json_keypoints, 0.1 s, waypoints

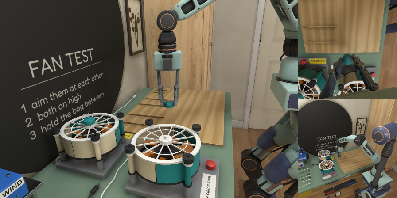R 511 301 169, 0 0 -100, -97 -25 0, 37. Base. Camera 324 972 442, 35 -87 -36, -94 -35 -6
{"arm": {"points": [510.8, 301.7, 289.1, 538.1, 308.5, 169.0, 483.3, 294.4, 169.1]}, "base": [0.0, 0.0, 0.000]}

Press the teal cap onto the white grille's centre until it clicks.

{"arm": {"points": [495.1, 353.7, 296.0, 504.5, 356.1, 176.0, 485.1, 351.4, 176.1]}, "base": [0.1, -0.6, 0.000]}
